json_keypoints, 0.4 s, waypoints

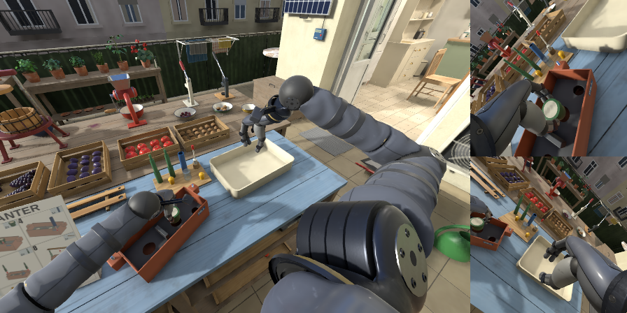R 389 -430 338, 0 0 -100, 99 -10 0, 30, tips 15 24 125, 23 69 125, 6 69 125, -10 40 66, -22 39 59. L 524 -162 110, 0 0 -100, -82 57 0, 42, tips 15 -17 124, 24 -75 125, 6 -75 125, -10 -42 56, -22 -41 51. Base. Head -46 40. Camera 109 -61 681, 53 -55 -65, -72 -69 0
{"right": {"points": [388.6, -429.4, 457.6, 363.7, -427.1, 337.6, 413.5, -432.2, 337.6], "thumb": [14.7, 24.1, 124.7], "index": [23.3, 69.1, 125.3], "middle": [6.1, 69.4, 125.1], "ring": [-10.2, 40.4, 66.1], "little": [-21.7, 39.3, 59.2]}, "left": {"points": [523.7, -161.8, 229.6, 498.4, -144.5, 109.5, 549.4, -180.1, 109.7], "thumb": [15.3, -17.4, 124.2], "index": [23.8, -74.6, 125.2], "middle": [6.4, -74.6, 125.0], "ring": [-10.1, -42.3, 56.0], "little": [-21.9, -41.5, 50.8]}, "base": [0.0, 0.0, 0.000], "head": [-0.803, 0.706]}

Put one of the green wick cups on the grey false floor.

{"right": {"points": [388.4, -429.1, 457.5, 363.3, -426.8, 337.5, 413.7, -432.0, 337.6], "thumb": [14.7, 24.2, 124.8], "ring": [-10.3, 40.2, 65.6], "little": [-20.7, 39.3, 58.4]}, "left": {"points": [523.7, -162.0, 215.9, 503.7, -148.2, 96.0, 542.6, -175.2, 95.7], "thumb": [16.2, -38.2, 120.1], "index": [22.6, -64.2, 123.4], "middle": [6.3, -64.0, 122.0], "ring": [-10.6, -41.8, 56.7], "little": [-21.5, -41.5, 50.8]}}
